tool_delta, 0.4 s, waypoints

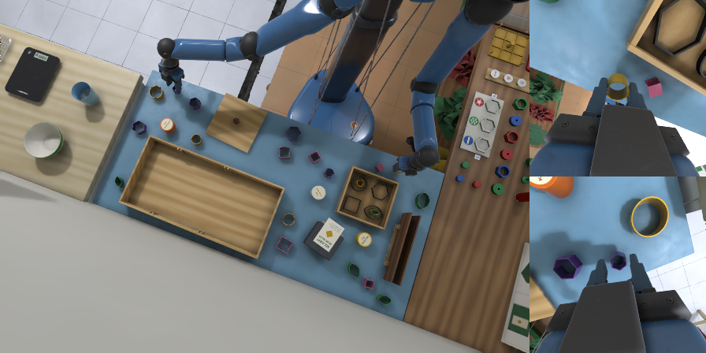R -394 1315 600, -15 96 -21, -81 0 58, 41. L 580 1320 233, 0 100 -1, -100 0 6, 36. Base. Camera 1371, 0 99 15, 100 0 0

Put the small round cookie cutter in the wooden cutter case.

R500500500 L532573465499504515490 B500500500
